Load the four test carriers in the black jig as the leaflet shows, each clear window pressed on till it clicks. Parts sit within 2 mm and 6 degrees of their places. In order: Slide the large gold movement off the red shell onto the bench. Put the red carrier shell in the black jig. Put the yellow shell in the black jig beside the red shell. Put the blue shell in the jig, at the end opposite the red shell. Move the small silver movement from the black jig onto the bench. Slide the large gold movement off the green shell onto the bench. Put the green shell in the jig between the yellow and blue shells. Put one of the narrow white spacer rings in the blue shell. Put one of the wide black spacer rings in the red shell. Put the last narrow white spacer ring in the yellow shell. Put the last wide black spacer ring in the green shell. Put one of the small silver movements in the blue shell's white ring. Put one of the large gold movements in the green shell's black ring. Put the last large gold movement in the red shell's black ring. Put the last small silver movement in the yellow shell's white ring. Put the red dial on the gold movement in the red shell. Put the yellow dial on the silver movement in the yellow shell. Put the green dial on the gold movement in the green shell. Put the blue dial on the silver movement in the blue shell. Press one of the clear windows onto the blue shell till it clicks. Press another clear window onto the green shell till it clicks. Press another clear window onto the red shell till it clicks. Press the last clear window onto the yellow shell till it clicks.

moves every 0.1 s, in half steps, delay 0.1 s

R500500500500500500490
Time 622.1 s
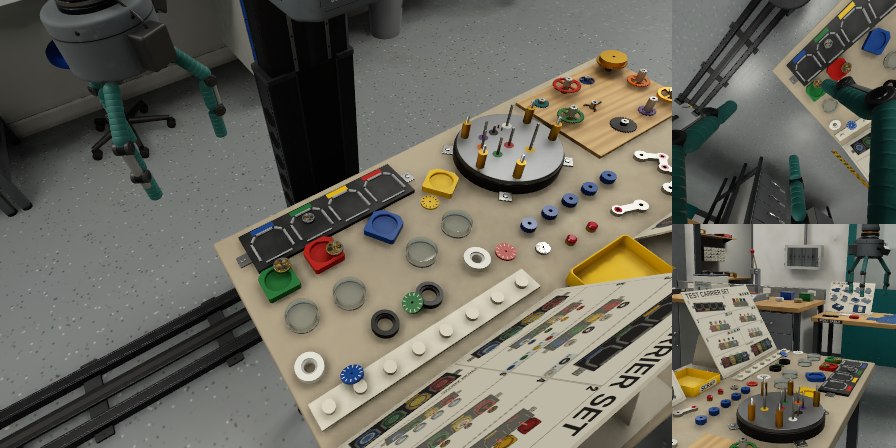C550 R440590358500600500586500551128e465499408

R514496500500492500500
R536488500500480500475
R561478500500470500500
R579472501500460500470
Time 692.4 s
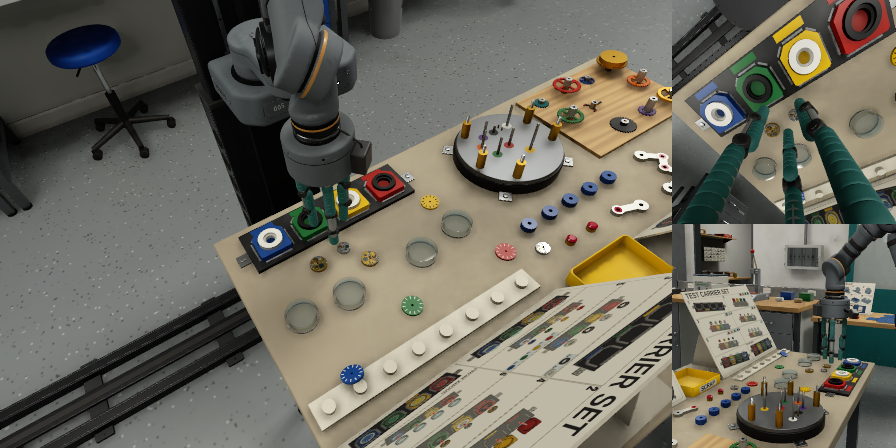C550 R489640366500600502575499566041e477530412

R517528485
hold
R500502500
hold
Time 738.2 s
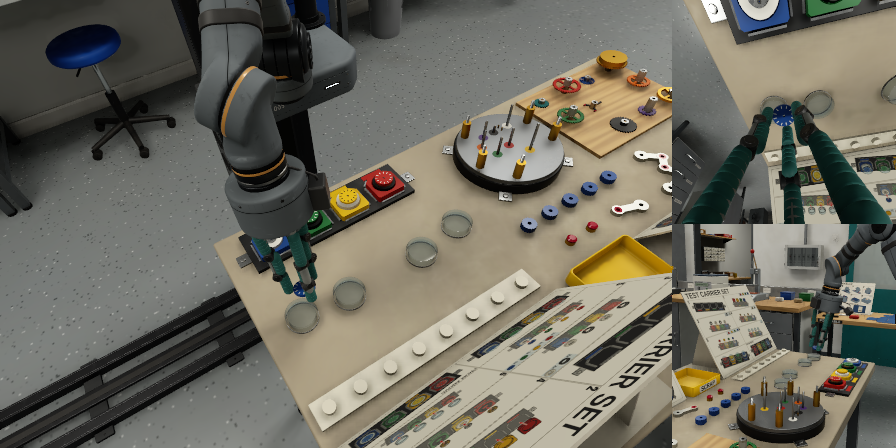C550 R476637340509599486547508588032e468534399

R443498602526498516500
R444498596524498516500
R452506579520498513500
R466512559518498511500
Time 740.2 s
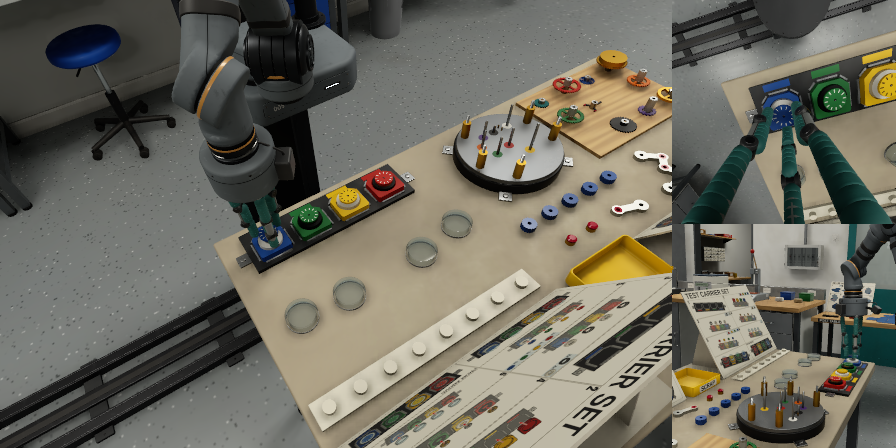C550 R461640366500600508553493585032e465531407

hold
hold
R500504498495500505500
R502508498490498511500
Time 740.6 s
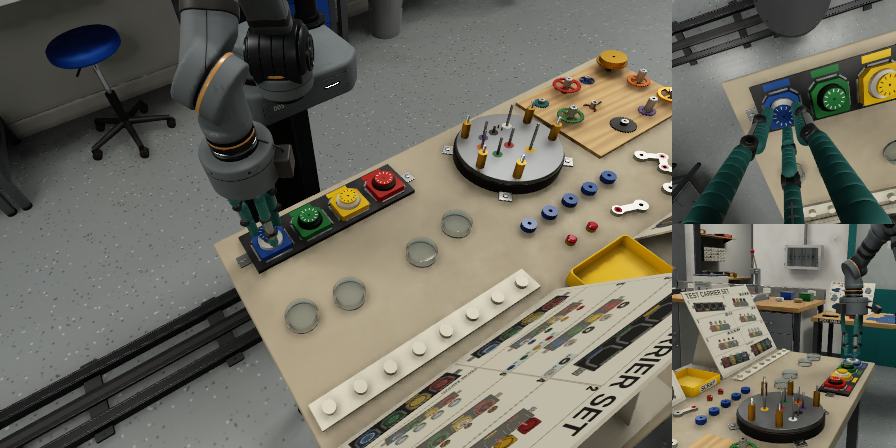C550 R461640366500600507553494585032e465531407

R504512501492498509500
R502512500
R498508498
R498508498
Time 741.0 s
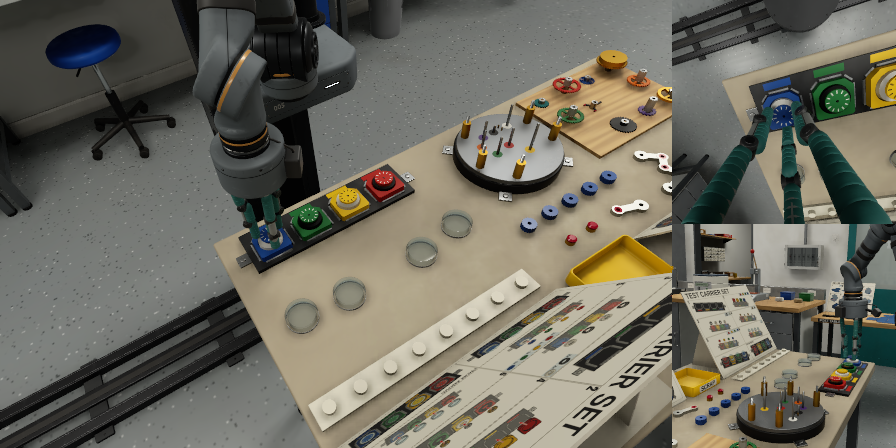C550 R461642366495600503552500585032e468530409

hold
hold
hold
R497500504
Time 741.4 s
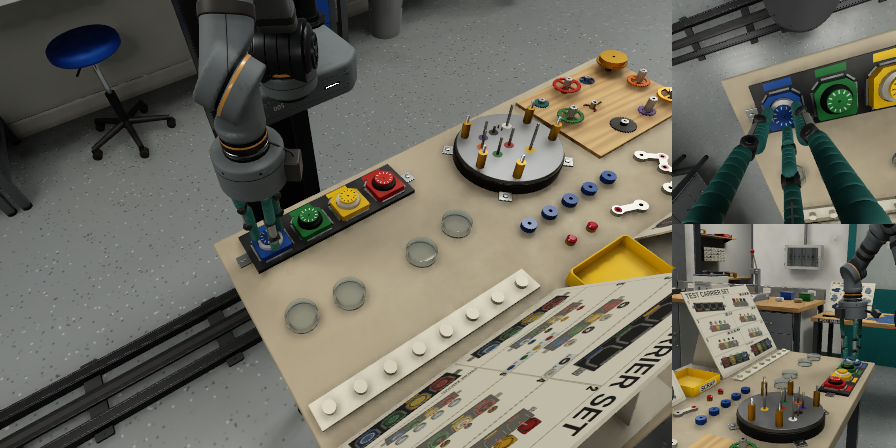C550 R461643366495600503552500585032e468531408

R497500504
hold
hold
hold
R500500500500500500508
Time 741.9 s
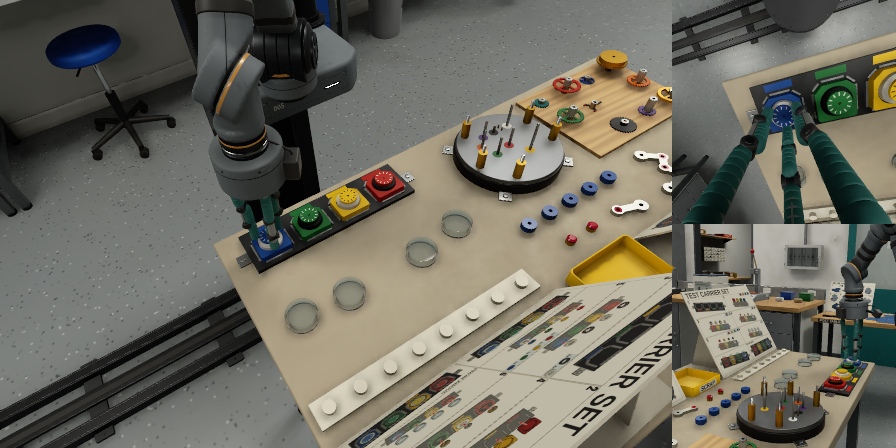C550 R461643367495600503552500585032e468531409

hold
hold
hold
R500498500
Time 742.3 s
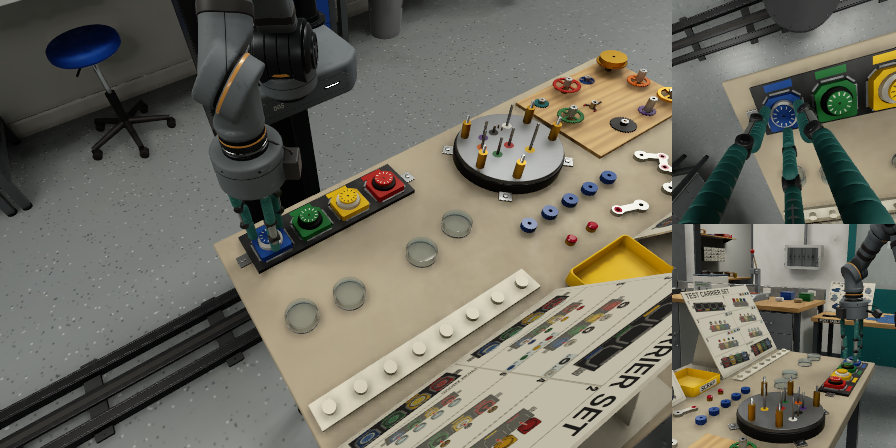C550 R461643367495600503552500585040e468531409

R502484498
R506468489500500500507
R517468460
R528480428500498498512
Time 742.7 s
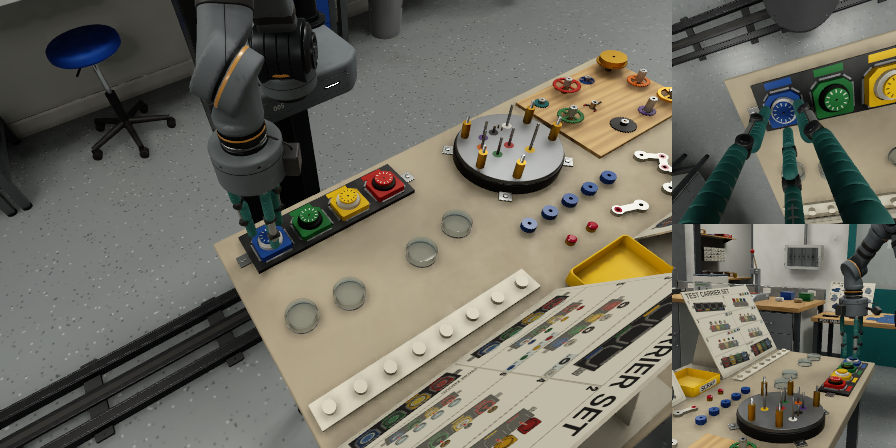C550 R461639366495600503552500585041e468530410

R538498407501496496500
R539510401499496496508
R539514401497498495500
R538514405497498493500
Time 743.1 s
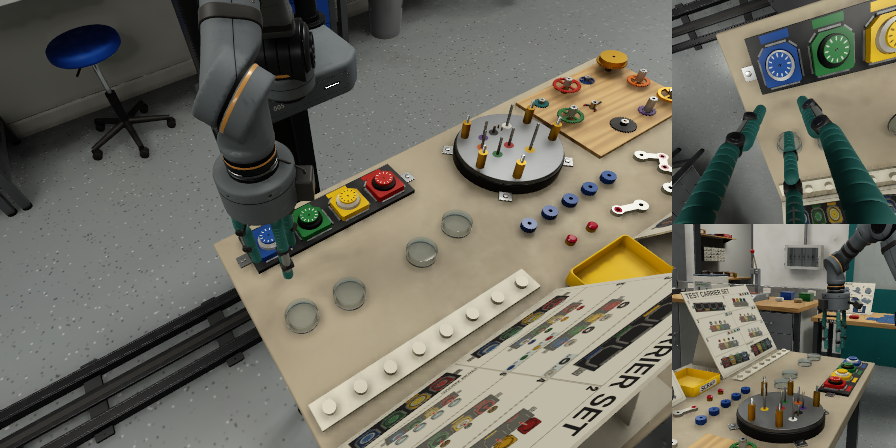C550 R468637348497600503550499586057e469536397

R533520420497496493500
R524524443
R511516469496498497500
hold
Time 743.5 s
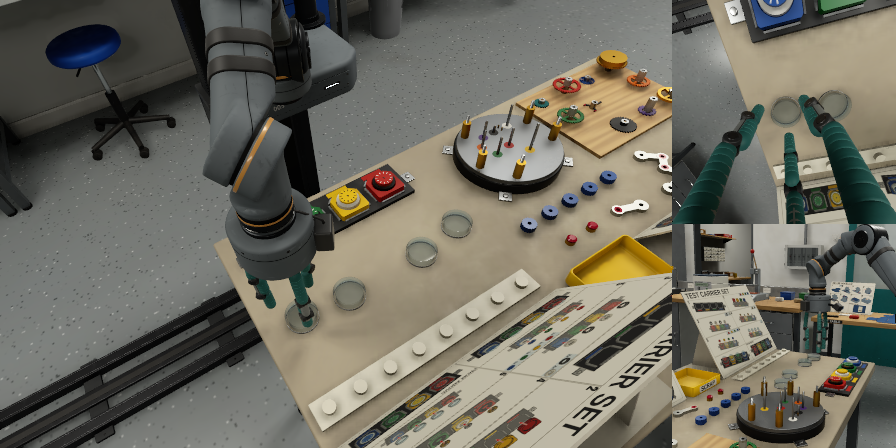C550 R475641331500600503549498587059e471545383

hold
hold
R502504502498504500500
R503508507498508500500
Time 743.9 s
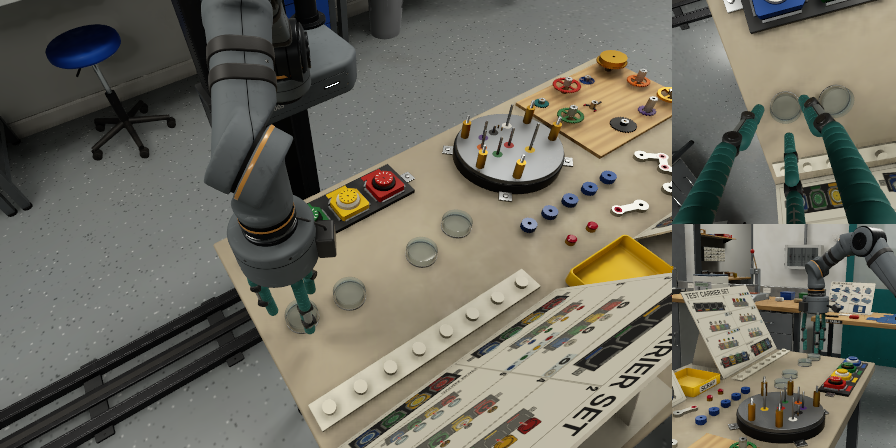C550 R476642330500600502548498588059e471546383

R503516507
R502524502
R500524498
R498518500
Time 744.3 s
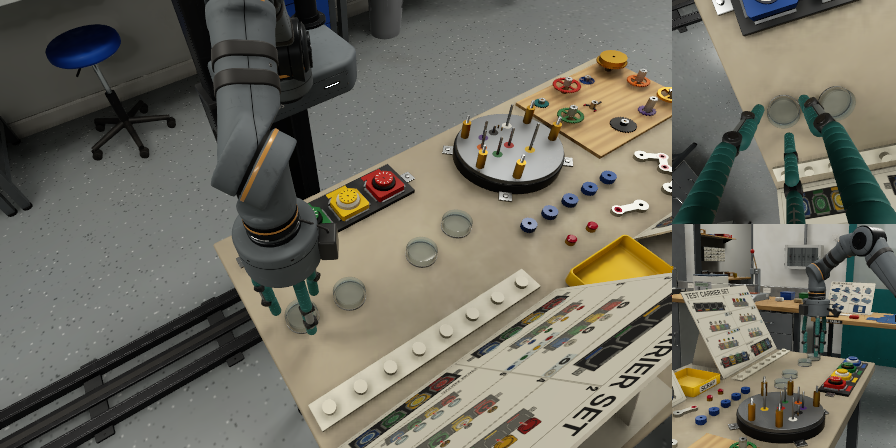C550 R476645331500600501551499586059e471546383

R498510502
R500504500500500500482
R500500498500496500500
R500500500500492500500
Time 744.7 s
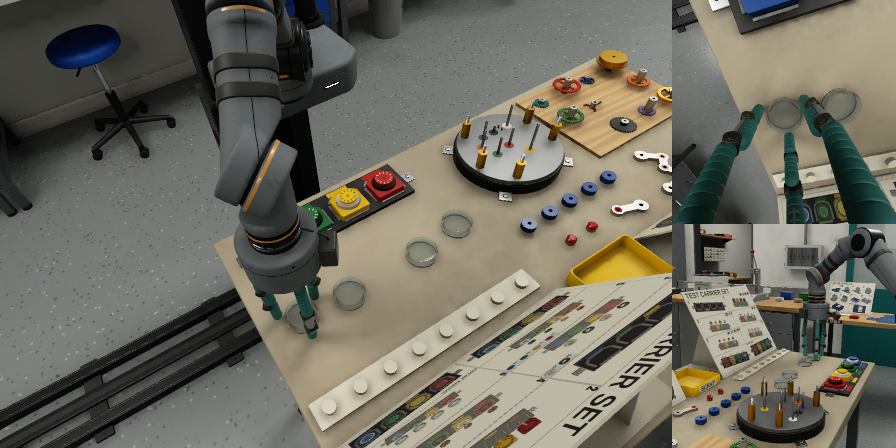C550 R476648331501600501551499586058e471547382

hold
hold
hold
R500488502
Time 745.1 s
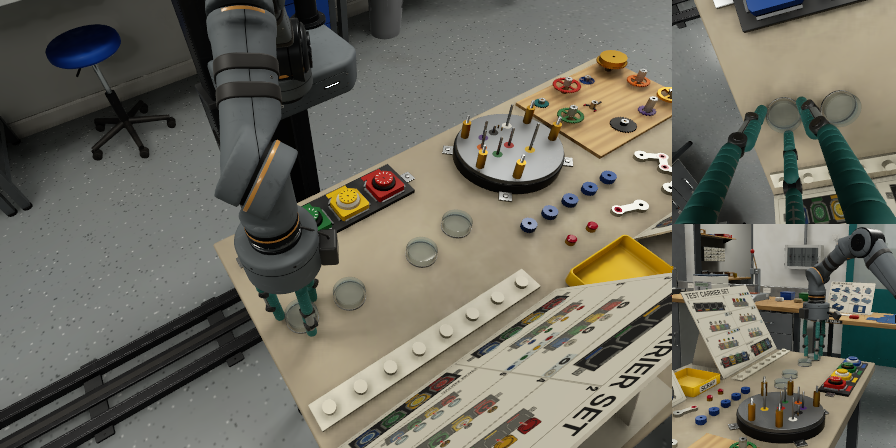C550 R476648331500600501548499588050e471547382

R496474510
R484464538
R470460568
R463466587
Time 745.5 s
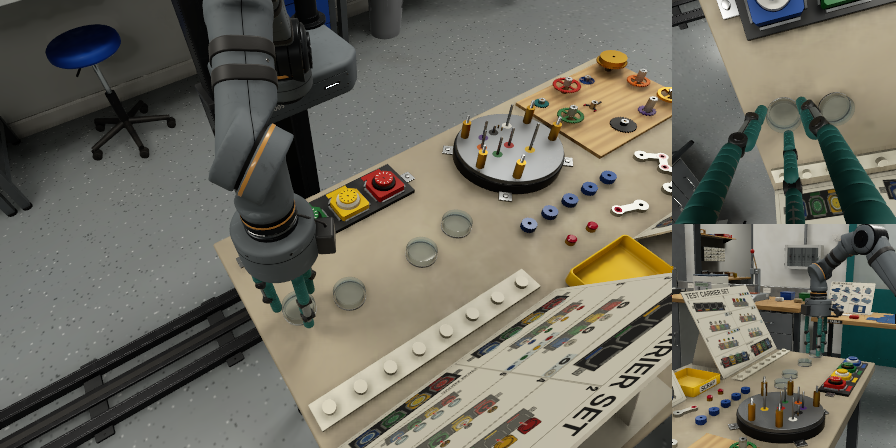C550 R475643334500600501548499588050e470543386

R460478595
R460486597
R460488595
R468496580
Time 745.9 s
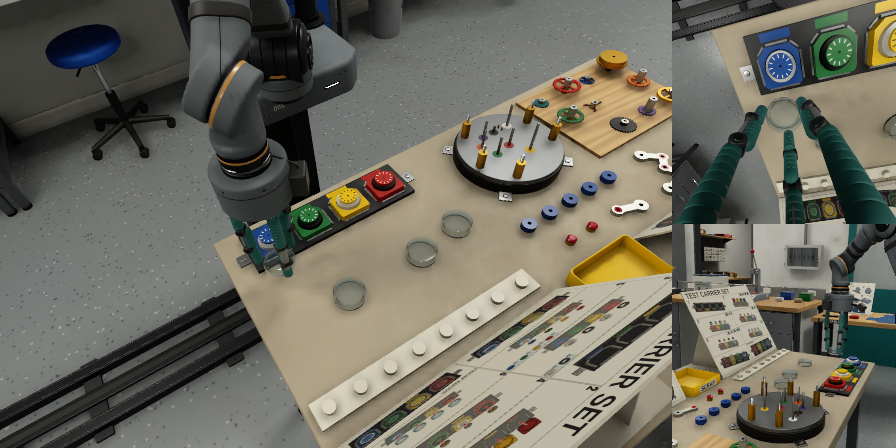C550 R466637354501600499548500588050e467532404

R476506557
R487516530
R496518510
R500512502
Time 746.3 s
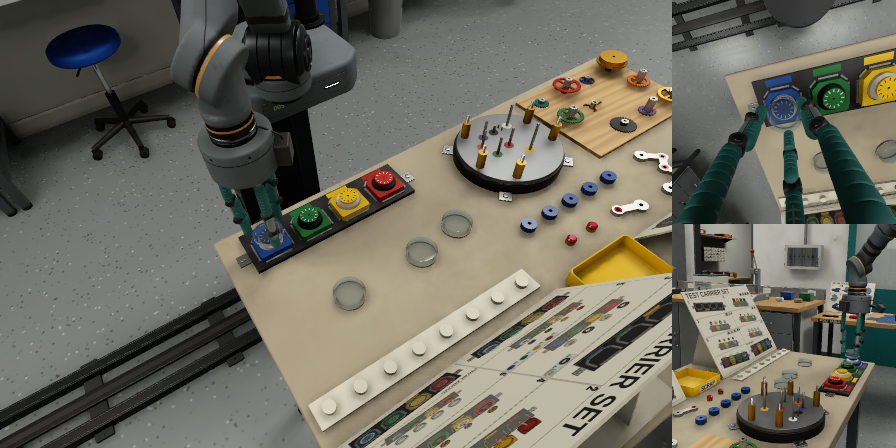C550 R461638366501600500548499588050e465529413

hold
R500500500
hold
hold
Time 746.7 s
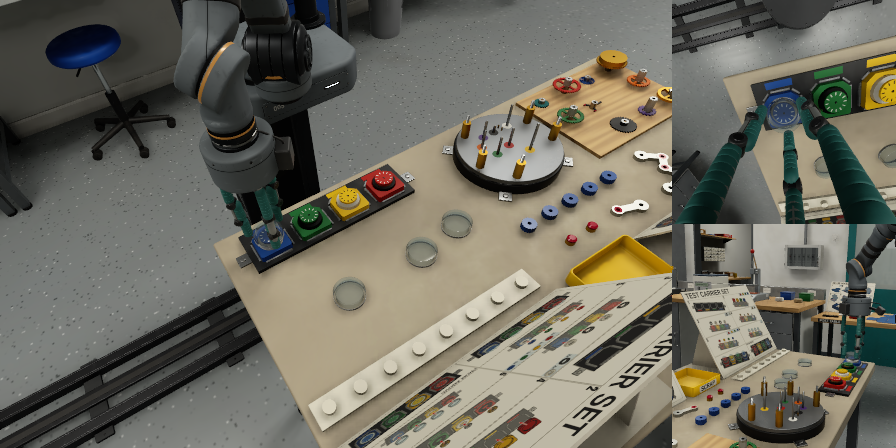C550 R461640367500600501548499588050e465529411

R500502498
R500506498
R500510500
R502512500
R500508500
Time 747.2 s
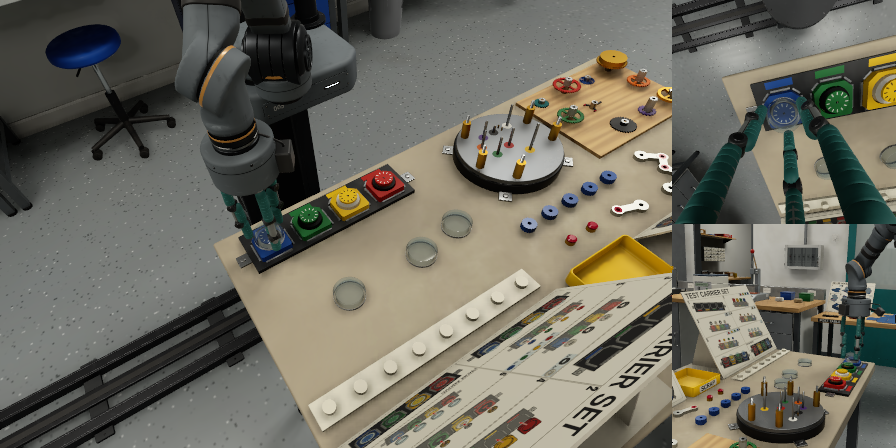C550 R461641366500600501548499588050e465530410

R500504500
hold
R500500500
hold
R500506500
R500512500
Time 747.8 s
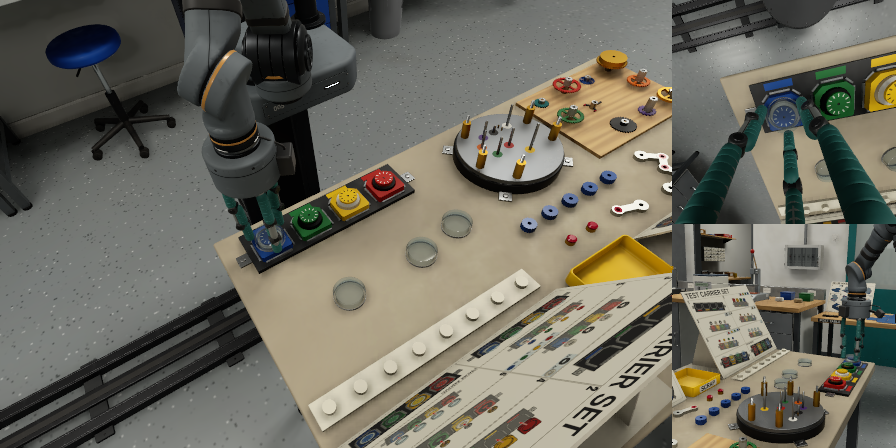C550 R461642366500600501548499588050e465530410

R500518500
R500522500
R500522500
hold
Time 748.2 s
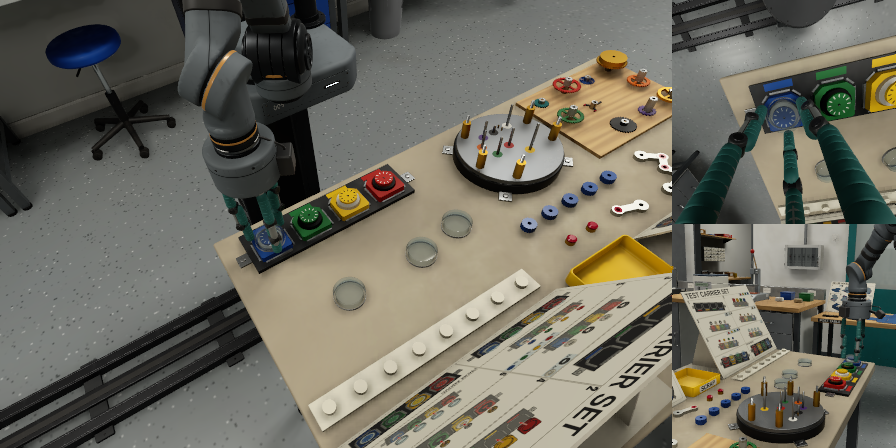C550 R461643367501600501548499588050e465530409

R500514500
R500504500
R500498500
R500492500
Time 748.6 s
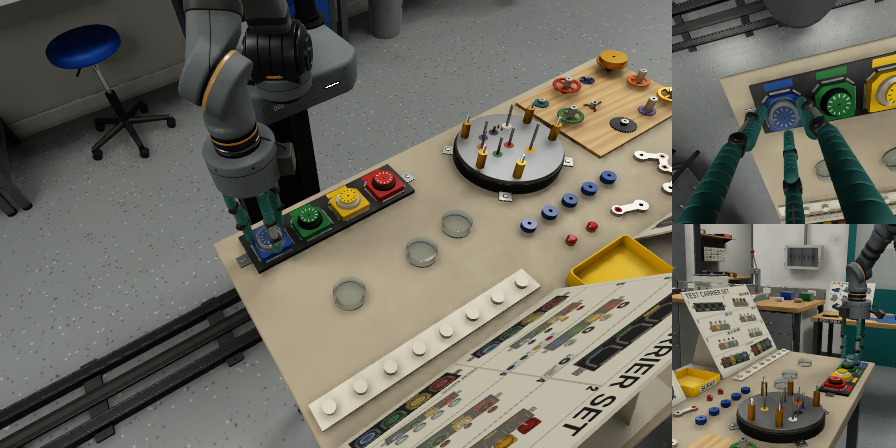C550 R461643366500600501548499588050e465530410

hold
R500496500
hold
hold
R500502500
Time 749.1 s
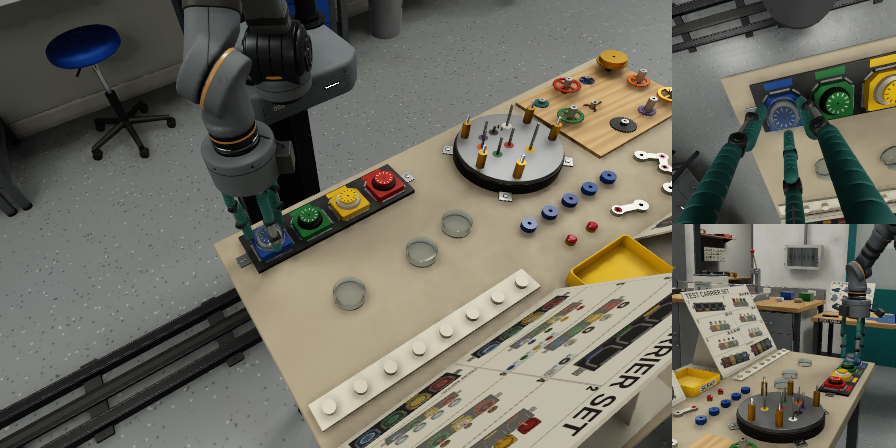C550 R461642366500600501548499588050e465530410

R500504502
R500504502
R500504500500500500510
R500504500500500500509
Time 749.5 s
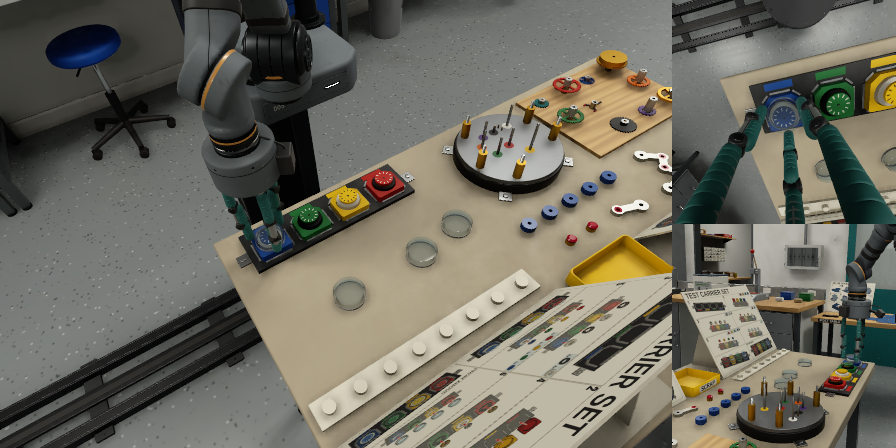C550 R461642367500600501548499588050e465530410

hold
hold
R500496500
R500484498
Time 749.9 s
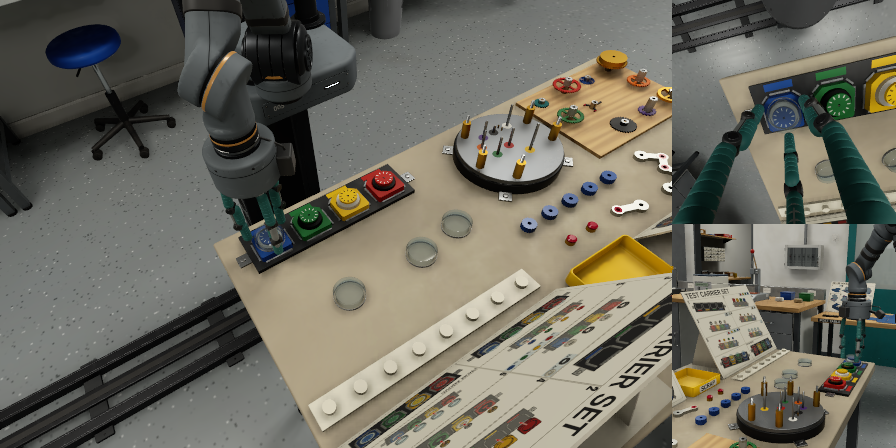C550 R461643367501600501548499588059e465530410

R505474495
R528470480
R551474460
R565490448
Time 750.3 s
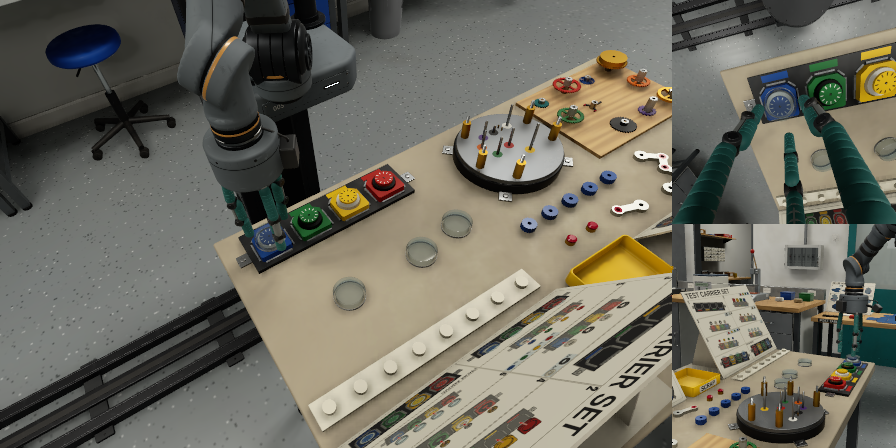C550 R465637364501600501548499588059e466529411

R570504443
R570510443
R572512443
R572512443
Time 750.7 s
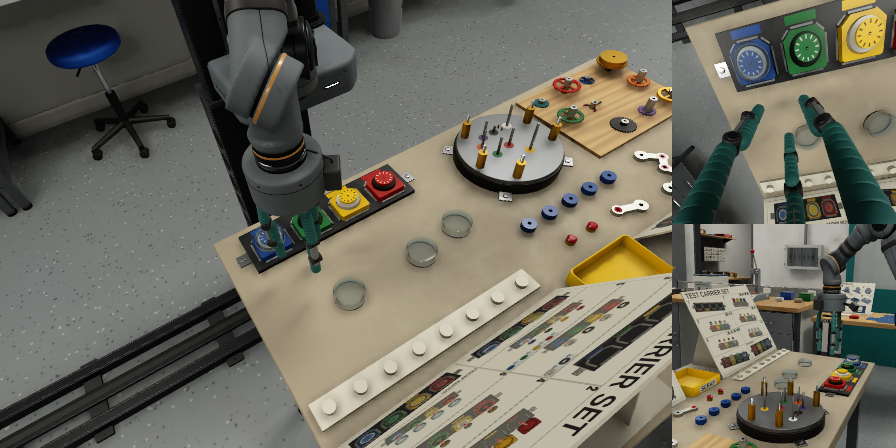C550 R480637352500600502548498588059e473533402

R570512443
R556516455
R540520468
R519514483
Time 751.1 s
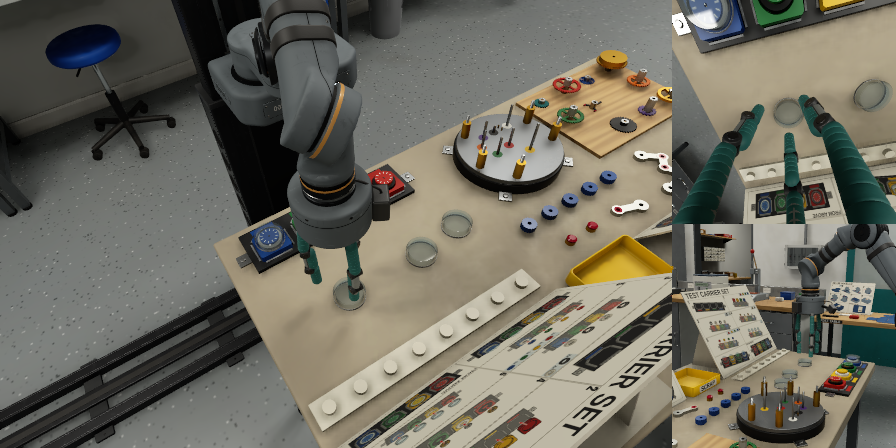C550 R493640341500600502548498588059e480540392

hold
hold
R500498500
R500500500
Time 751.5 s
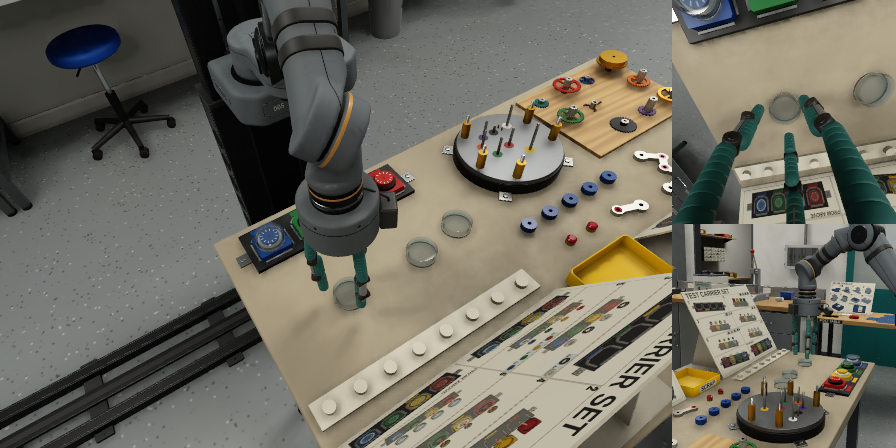C550 R495641340500600501548499588059e482542390

R500508500500504500500
R500516502500506500500
R500520502
R500520502498502500500
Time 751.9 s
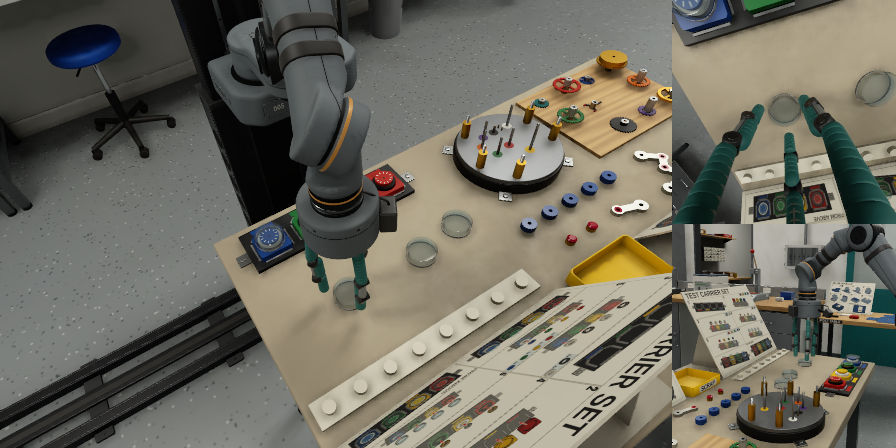C550 R495644340501600501551499586059e482542390

R500518500
R500516500
R500510500
R500504500500500500482
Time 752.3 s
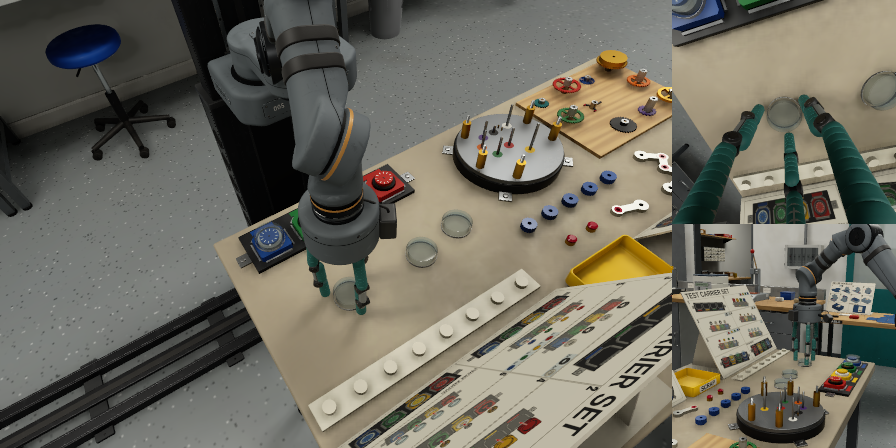C550 R495647340501600500551499586059e482543389

R500500500500496500500
R500500500500492500500
hold
hold
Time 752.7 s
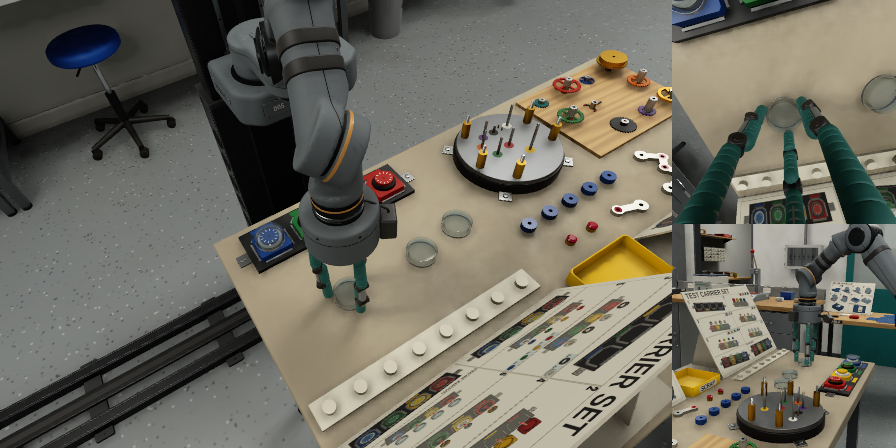C550 R495648340501600501548499588051e482544389

hold
hold
R497488504
R494474511
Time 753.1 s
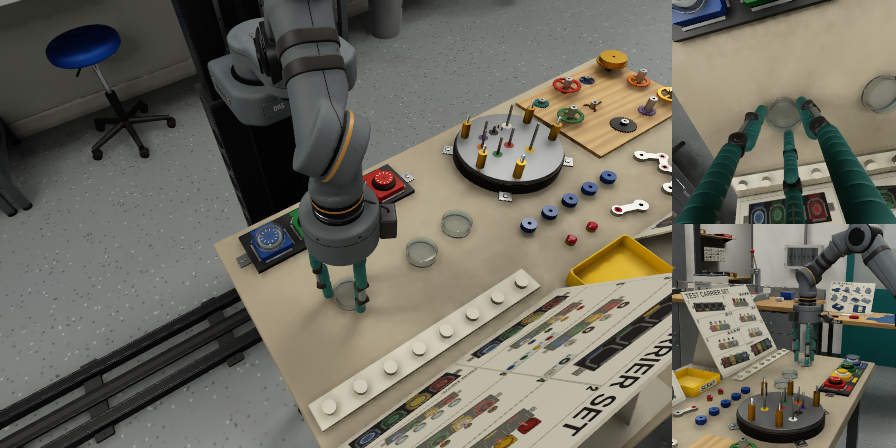C550 R495647340501600501548499588050e482544389

R481466541e495470544
R468466574
R460470593
R457478598
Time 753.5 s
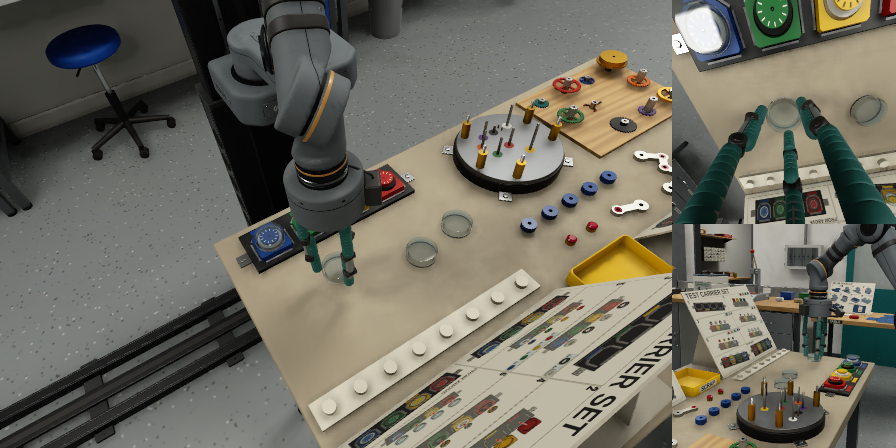C550 R490640351501600499548500588050e480537398

R455484598
R458486594
R465494579
R474506559
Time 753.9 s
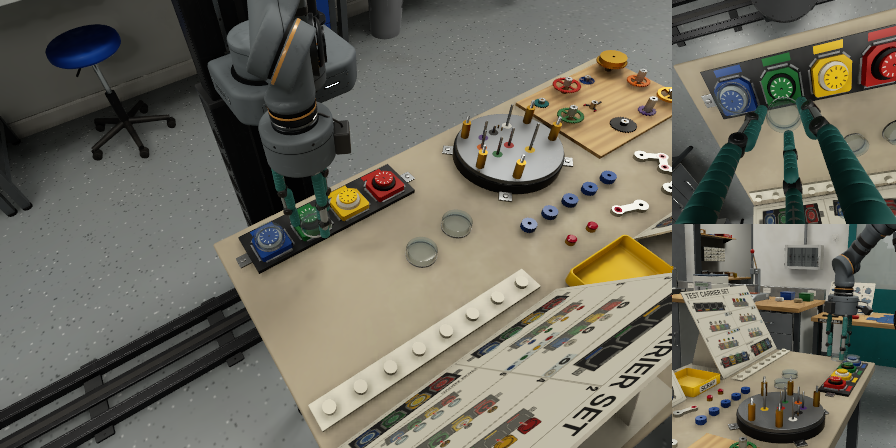C550 R480637371501600499548500588050e476529417

R487516530
R496520510
hold
R500504500
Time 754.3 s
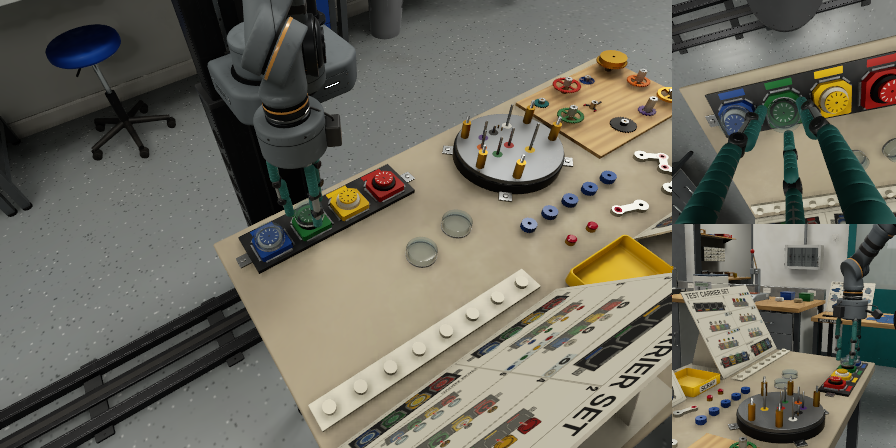C550 R478640377501600501548499588050e474528421

hold
hold
R498502498
R498504498
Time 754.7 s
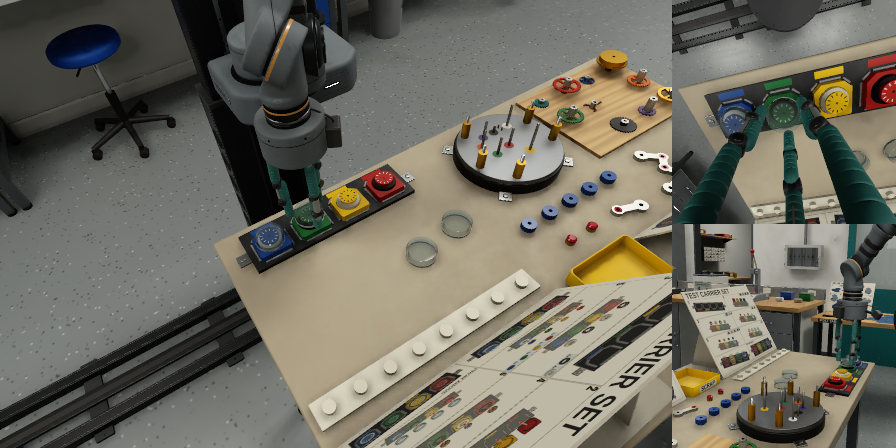C550 R478640377501600500548499588050e475528421

R498510500
R500512500
R500510500
hold
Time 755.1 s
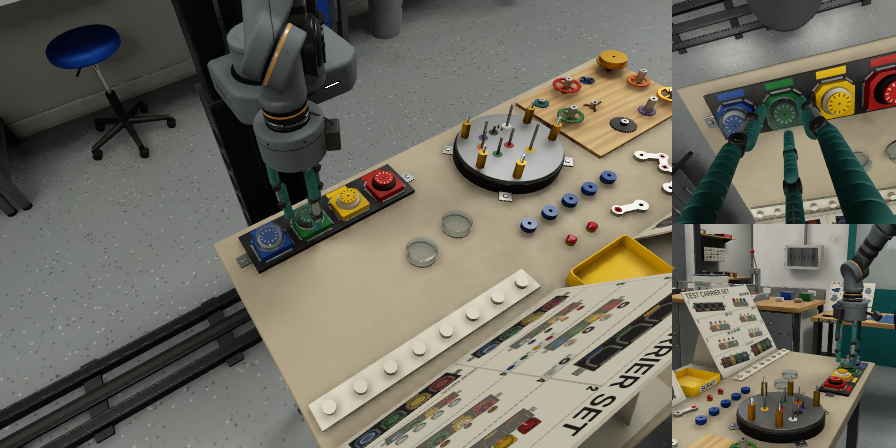C550 R477641377501600501548499588050e474528419

hold
hold
hold
hold
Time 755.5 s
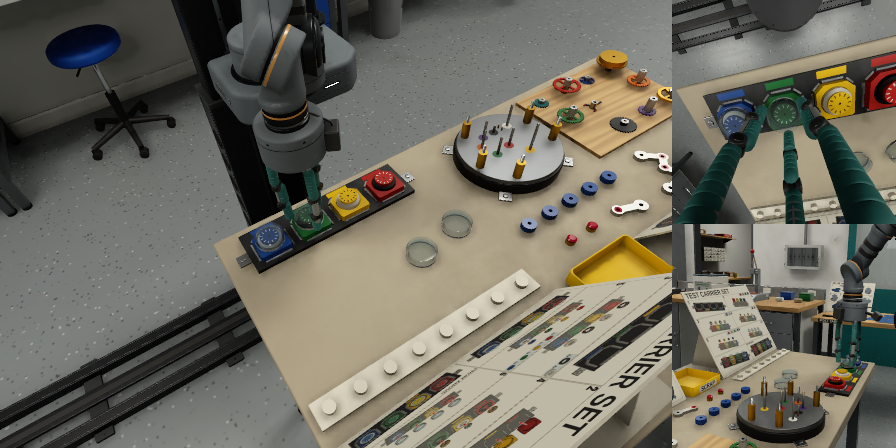C550 R477642377501600501548499588050e474528419

hold
hold
hold
hold
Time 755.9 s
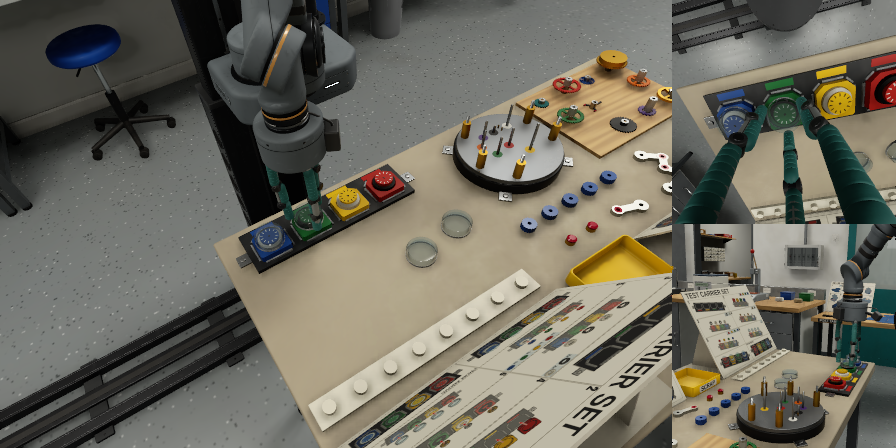C550 R477642377501600501548499588050e474528419

hold
hold
hold
hold
R502506502
